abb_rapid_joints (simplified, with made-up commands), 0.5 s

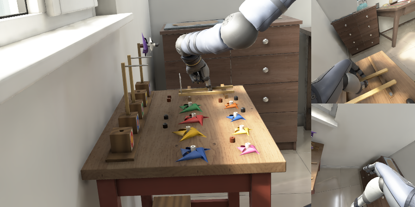R joints 77 49 -50 113 61 -99 50, 545 -226 419, 0 0 -100, 100 0 0, 96, tips 15 -12 123, 21 106 124, 4 106 125, -13 107 122, -28 104 102. L joints 40 27 -53 67 82 -55 -32, 546 93 26, -25 -19 -95, -59 80 0, 0, tips 15 -37 124, 16 -57 125, 7 -44 67, -9 -40 59, -21 -40 54. Torso joints 717. Base. Camera -214 1243 393, 64 -71 -29, -76 -65 -8
T_ROB_R: MoveAbsJ [76.5,49.3,-50.5,112.6,60.8,-98.8,49.9], v10, fine, tool0;
T_ROB_R: g_MoveTo 96.0;
T_ROB_R: Set_thumb [14.9,-12.1,123.1];
T_ROB_R: Set_index [21.1,105.6,124.2];
T_ROB_R: Set_middle [4.0,106.3,125.3];
T_ROB_R: Set_ring [-12.5,106.7,121.6];
T_ROB_R: Set_little [-28.2,104.4,102.2];
T_ROB_L: MoveAbsJ [39.7,26.6,-53.1,67.2,81.8,-55.3,-31.9], v10, fine, tool0;
T_ROB_L: g_MoveTo 0.0;
T_ROB_L: Set_thumb [14.9,-37.3,123.9];
T_ROB_L: Set_index [16.0,-56.6,125.2];
T_ROB_L: Set_middle [6.7,-43.9,67.2];
T_ROB_L: Set_ring [-9.5,-40.4,59.4];
T_ROB_L: Set_little [-20.8,-39.9,54.0];
Set_torso [716.9];
Set_base [0.0,0.0,0.0];

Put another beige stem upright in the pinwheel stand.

T_ROB_R: MoveAbsJ [76.5,49.3,-50.5,112.6,60.8,-98.7,49.9], v10, fine, tool0;
T_ROB_R: Set_thumb [14.9,-12.0,123.1];
T_ROB_L: MoveAbsJ [42.0,38.2,-57.1,96.4,60.1,-55.1,-8.8], v300, fine, tool0;
T_ROB_L: g_MoveTo 0.6;
T_ROB_L: Set_thumb [15.9,-44.3,121.9];
T_ROB_L: Set_index [17.0,-49.7,123.3];
T_ROB_L: Set_middle [6.7,-44.9,63.8];
T_ROB_L: Set_ring [-10.0,-41.8,56.7];
T_ROB_L: Set_little [-21.0,-41.0,52.0];
